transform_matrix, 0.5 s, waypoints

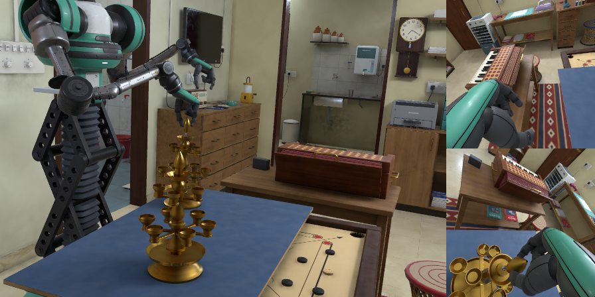R 374 93 345, 1 1 -100, 64 77 1, 12, tips 16 28 124, 15 66 125, 7 45 63, -10 43 56, -22 42 51. L 279 462 461, 16 -33 -93, -91 -42 0, 28, tips 15 -17 124, 15 -76 126, 7 -43 74, -10 -40 66, -22 -39 60. Base. Camera 1073 -1378 581, -34 92 -20, 93 36 6
right matrix: -0.768 0.640 0.006 0.374 0.640 0.768 0.012 0.093 0.003 0.013 -1.000 0.345; gripper: 0.012; thumb: 0.016 0.028 0.124; index: 0.015 0.066 0.125; middle: 0.007 0.045 0.063; ring: -0.010 0.043 0.056; little: -0.022 0.042 0.051
left matrix: 0.392 -0.906 0.158 0.279 -0.845 -0.423 -0.327 0.462 0.363 -0.005 -0.932 0.461; gripper: 0.028; thumb: 0.015 -0.017 0.124; index: 0.015 -0.076 0.126; middle: 0.007 -0.043 0.074; ring: -0.010 -0.040 0.066; little: -0.022 -0.039 0.060
base: 0.000 0.000 0.000

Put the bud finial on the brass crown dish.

right matrix: -0.768 0.640 0.006 0.370 0.640 0.768 0.013 0.096 0.004 0.014 -1.000 0.341; gripper: 0.000; thumb: 0.017 0.044 0.119; index: 0.017 0.050 0.121; ring: -0.011 0.042 0.056; little: -0.021 0.041 0.051
left gripper: 0.029; index: 0.015 -0.076 0.125; middle: 0.007 -0.044 0.073; little: -0.021 -0.039 0.059
